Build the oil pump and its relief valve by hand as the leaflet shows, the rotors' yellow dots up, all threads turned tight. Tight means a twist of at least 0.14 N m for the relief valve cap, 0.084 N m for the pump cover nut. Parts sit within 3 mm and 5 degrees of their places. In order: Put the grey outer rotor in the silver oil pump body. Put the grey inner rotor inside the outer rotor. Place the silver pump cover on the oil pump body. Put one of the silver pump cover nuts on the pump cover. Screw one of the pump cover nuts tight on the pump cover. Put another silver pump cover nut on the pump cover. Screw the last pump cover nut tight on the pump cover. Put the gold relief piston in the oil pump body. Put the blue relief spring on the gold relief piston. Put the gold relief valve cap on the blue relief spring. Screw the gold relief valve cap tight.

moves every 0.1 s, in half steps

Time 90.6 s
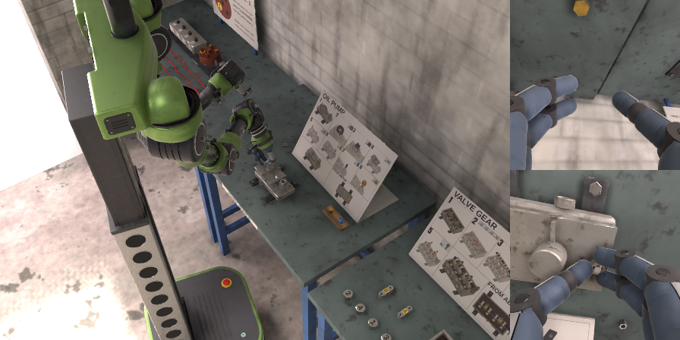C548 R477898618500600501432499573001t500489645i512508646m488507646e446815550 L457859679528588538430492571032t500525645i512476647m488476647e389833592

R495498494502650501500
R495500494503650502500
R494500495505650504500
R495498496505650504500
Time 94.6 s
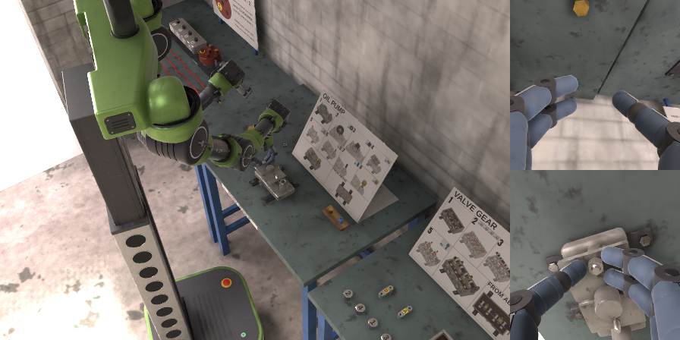C548 R476898618502600501589498545014t500484645i512514647m488515646e458812550 L458859679528588538430492571032t500525645i512476647m488476647e389833592

R498498493502352497500
R497492490510360490500
R497484490518372483500
R497480490519380482500
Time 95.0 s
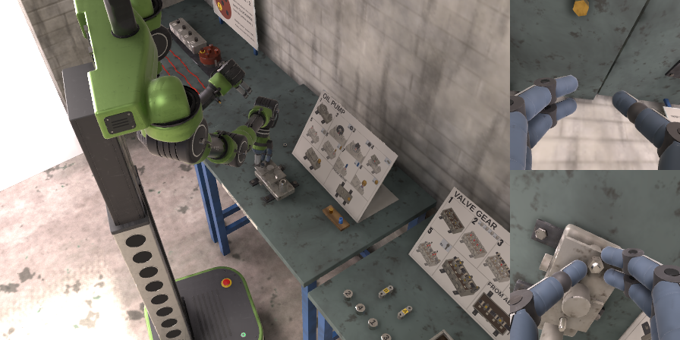C548 R476897618504599510535490593014t500484645i512514647m488515646e454811553 L457859679528588538430492571032t500525645i512476647m488476647e389833592

R499480494499374492500
R501486498477366498500
R503492502471358498500
R503496502477354498500
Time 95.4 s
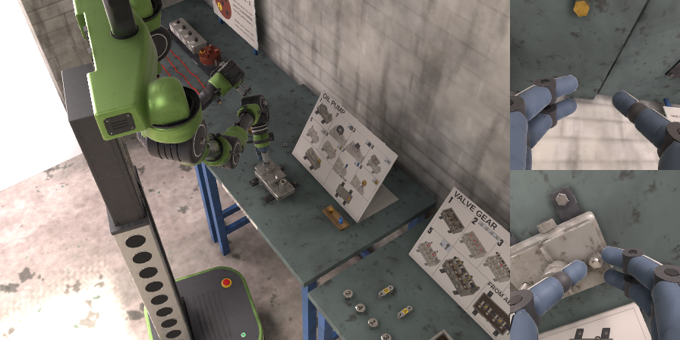C548 R477896618500600504465496593014t500484645i512514647m488515646e449813553 L457859679528588538430492571032t500525645i512476647m488476647e389833592

R503498500487352498500
R501500496494350498500
R500508493497350498500
R499516494500350497500
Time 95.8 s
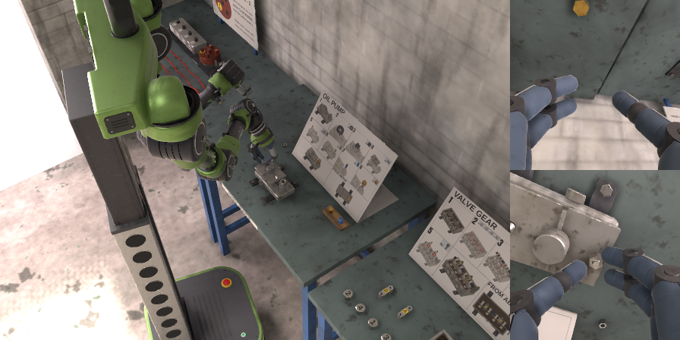C548 R477896618499600500413499549014t500484645i512514647m488515646e444819544 L457859679528588538430492571032t500525645i512476647m488476647e389833592

R500516497500350497500
R500510500501350498500
R499504502501350498500
R500498500502362497500
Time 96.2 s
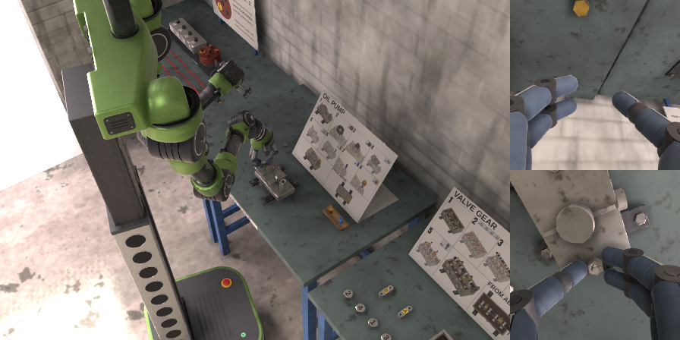C548 R477898619498600498408498461014t500484645i512514647m488515646e442826531 L457859679528588538430492571032t500525645i512476647m488476647e389833592

R500496500505400496500
hold
R501498498
hold
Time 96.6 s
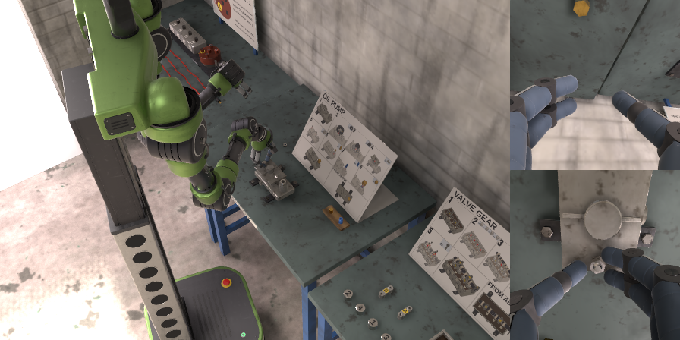C548 R477898619500600500426500433014t500484645i512514647m488515646e441829525 L457859679528588538430492571032t500525645i512476647m488476647e389833592

R500500497500498500500
hold
hold
Rt500504500i500495500m500495500
R498500499500502500500
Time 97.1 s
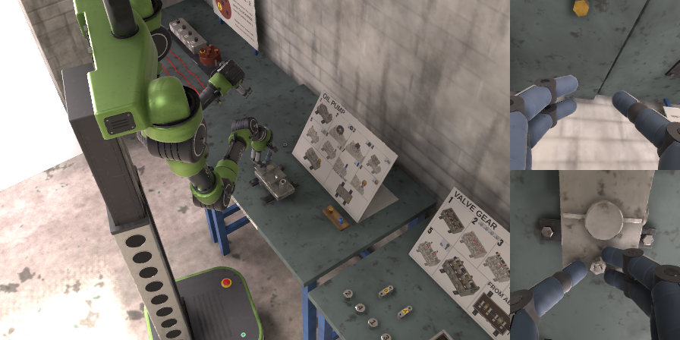C548 R477898619500600500426500432014t500484645i512514647m488515646e441829524 L457859679528588538430492571032t500525645i512476647m488476647e389833592

Rt500504500i500495500
R498500499500510500500t500504500i500494500m500495500
R498500496500548500500t500501500i500499500m500499500
R499500494500590500500t500503498i500497498m500497498
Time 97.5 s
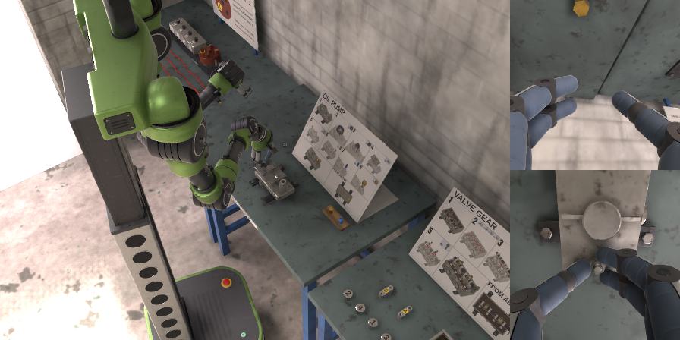C548 R477898619500600500422500438005t500488646i512509647m488511647e441828525 L457859679528588538430492571032t500525645i512476647m488476647e389833592

R501500496500624500500t500506497i500495497m500495497
R501498496500640500500t500508496
R501498496500646497500
R499496494500648497500
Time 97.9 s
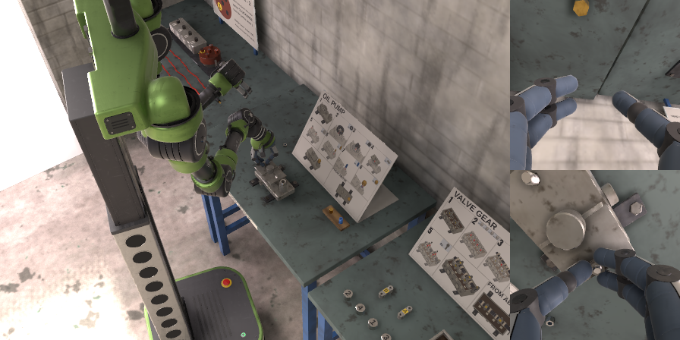C548 R477899618498600500400499492002t500489644i512507646m488509645e442824536 L458859679528588538430492571032t500525645i512476647m488476647e389833592

R496496495500650497500
R496496495498650499500t500506498
R496496495500650500500
R496496495500650500500
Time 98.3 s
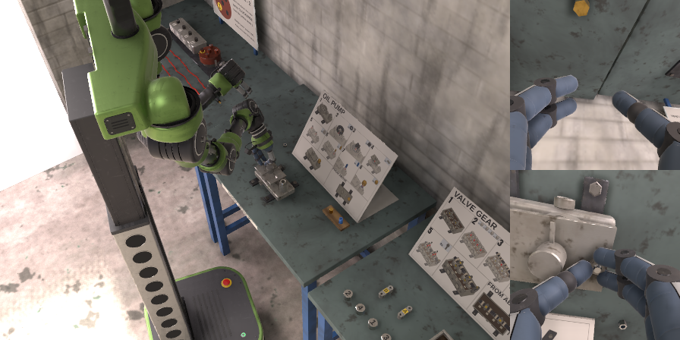C548 R477898618500600501432499573002t500489644i512507646m488508645e446815550 L458859679528588538430492571032t500525645i512476647m488476647e389833592

R495498494502650501500
R495500494506650502500
R495498496505650504500
R495498496504650505500
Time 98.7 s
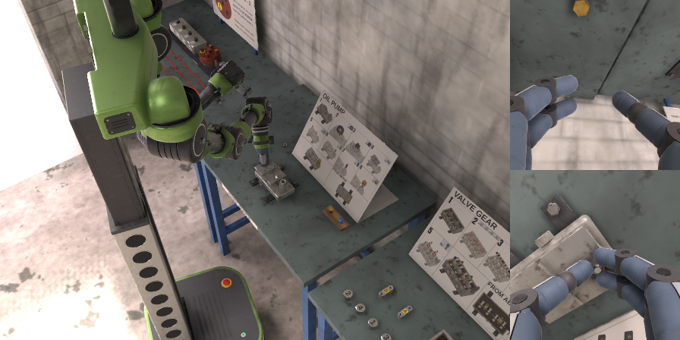C548 R477898618502600503505497600002t500489644i512508646m488508645e453808558 L458859679528588538430492571032t500525645i512476647m488476647e389833592

R496498499501650506500
R496498499498650506500
R497498500495650506500
R497498500495650506500
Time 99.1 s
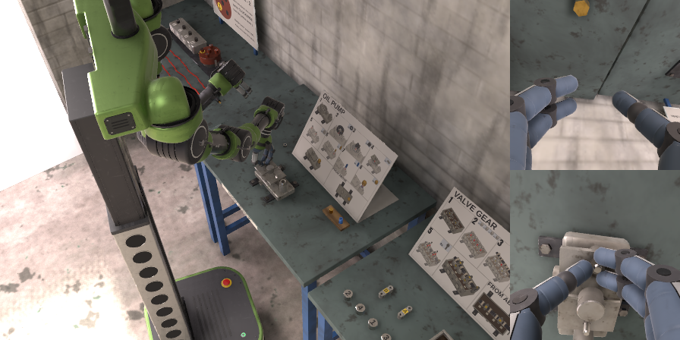C548 R476898618502600502576497565002t500489644i512508646m488508645e458809555 L457859679528588538430492571032t500525645i512476647m488476647e389833592

R497498500496650505500i500496498m500499500
R497498500500650503500
R497498500502650501500
R499498502502650501500
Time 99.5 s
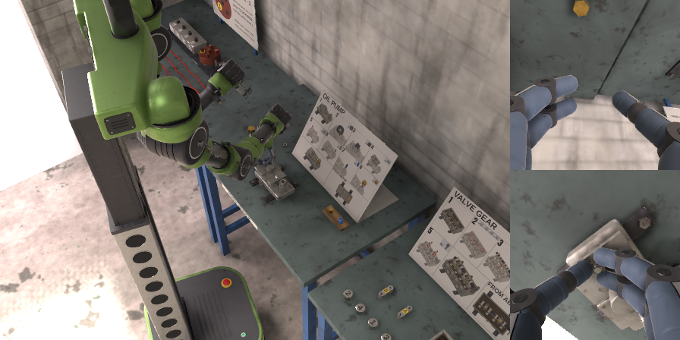C548 R476898619501600499600499490002t500489644i512508646m488508645e456818543 L457859679528588538430492571032t500525645i512476647m488476647e389833592

R500498500502650501500
R501498498502650501500
R501502496503650500500
R501502496503648500500t500501500i500501501m500499500
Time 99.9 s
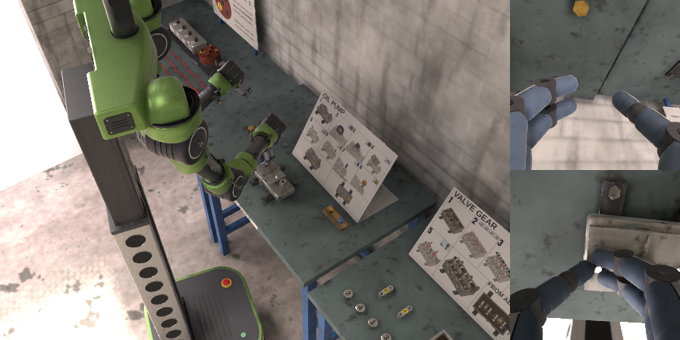C548 R476898619500600498562498421000t500491644i512505644m488509646e450826530 L457859679528588538430492571032t500525645i512476647m488476647e389833592

R501502496504644498500
R500502497504636498500
R500502497504604498500t500503499i500502502
R498502499504564498500
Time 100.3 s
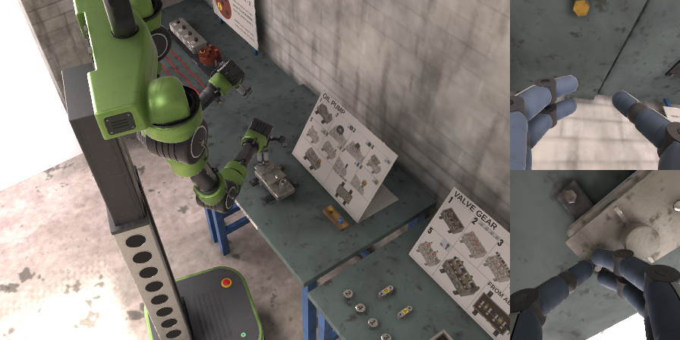C548 R477898619499600499493499400001t500490644i512506645m488509646e444829523 L458859679528588538430492571032t500525645i512476647m488476647e389833592

hold
Rt500503499i500501500m500497499
Ri500499500
hold
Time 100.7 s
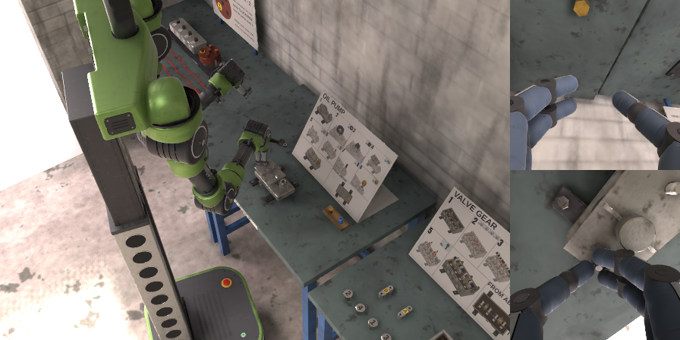C548 R477898619499600500480500402000t500491644i512506645m488509646e443829522 L458859679528588538430492571032t500525645i512476647m488476647e389833592

R498502496
R498496496t500501500i500499500m500499500
R498488496498494499500t500499500i500501500m500501500
R498486496498468499500t500498500i500502500m500502500
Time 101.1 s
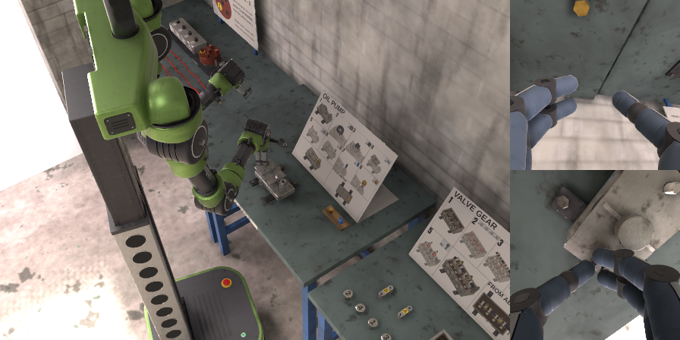C548 R477897619499600500481500402000t500491644i512507646m488509646e443829522 L458859679528588538430492571032t500525645i512476647m488476647e389833592

R496486495498430499500t500496500i500504500m500504500
R498488496500396500500t500497500m500504500
R497492498501376498500t500497500i500505500m500504500
R497494500503368500500t500497501i500505500
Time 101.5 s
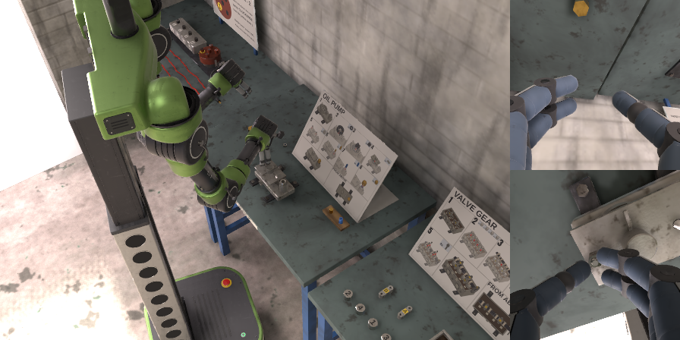C548 R476896618500600498533498406008t500487644i512511646m488513646e446828524 L457859679528588538430492571032t500525645i512476647m488476647e389833592

R496496499502364501500i500504501m500502501
R497496500503362502500t500498501i500503501
R496496499503362502500t500498501
R497498498502362504500
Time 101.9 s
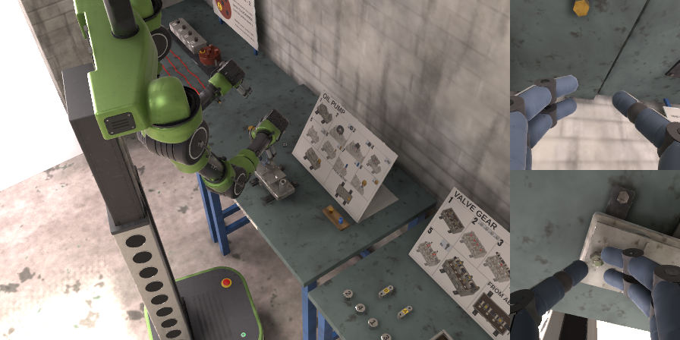C548 R476896619501600500588499452013t500485645i512514647m488515647e452824533 L458859679528588538430492571032t500525645i512476647m488476647e389833592

R496498495500362503500
R496504495499362502500
R496512495500362500500
R498516493500362500500
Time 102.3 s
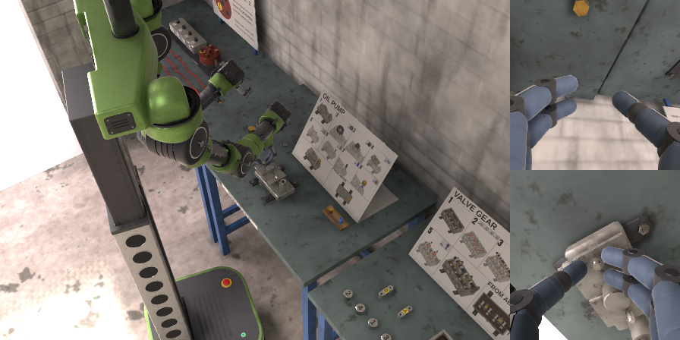C548 R476897618501600501597499525014t500484645i512514647m488515647e457815546 L457859679528588538430492571032t500525645i512476647m488476647e389833592

R498510493503362500500
R498504493504364498500
R498500493504364495500
R499498494501364496500
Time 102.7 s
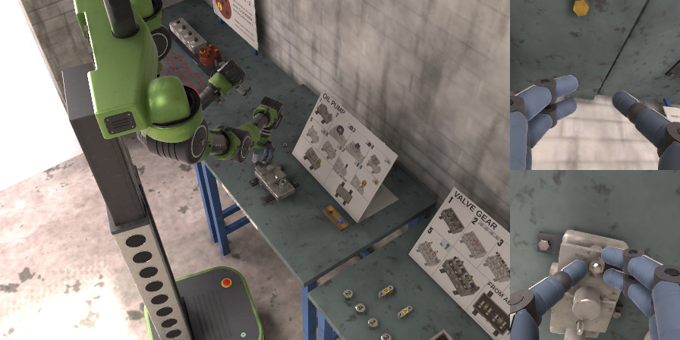C548 R476898618502600504555496583013t500484645i512514647m488515647e457809555 L457859679528588538430492571032t500525645i512476647m488476647e389833592

R499498494498362496500
R501498496495388496500
R498498496494428498500
hold
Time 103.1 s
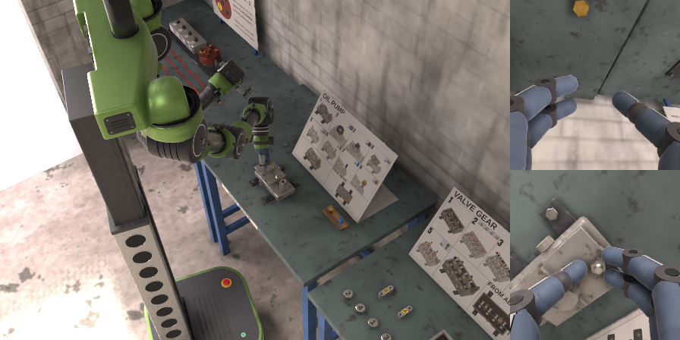C548 R476898618501600503502497600014t500484645i512514647m488515647e453808558 L457859679528588538430492571032t500525645i512476647m488476647e389833592

R500498497
R500498497500496500500
hold
hold
Rt500501500i500499500m500499500
